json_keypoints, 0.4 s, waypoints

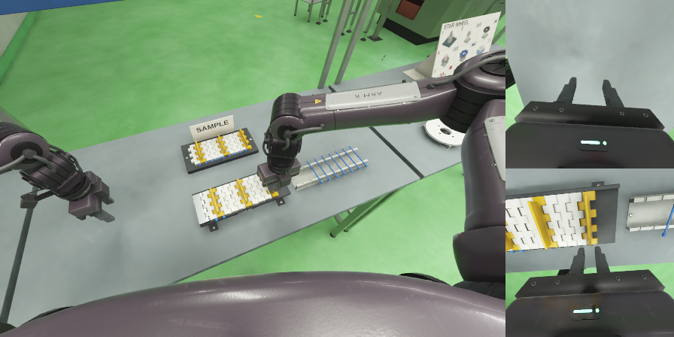R 427 -102 112, 0 0 -100, 29 -96 0, 19. L 394 397 112, 0 0 -100, 95 32 0, 50. Base. Camera 127 -4 666, 56 -5 -83, -8 -100 0
{"right": {"points": [427.4, -101.9, 231.5, 421.2, -82.9, 111.6, 432.7, -120.2, 111.4]}, "left": {"points": [393.8, 396.5, 232.0, 426.9, 408.1, 112.0, 360.8, 385.6, 111.9]}, "base": [0.0, 0.0, 0.000]}

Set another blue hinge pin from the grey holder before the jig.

{"right": {"points": [496.3, -239.2, 196.5, 490.2, -220.3, 76.6, 501.6, -257.6, 76.5]}, "left": {"points": [394.2, 396.4, 231.7, 427.1, 408.1, 111.7, 361.0, 385.5, 111.8]}, "base": [0.2, 0.1, 0.000]}
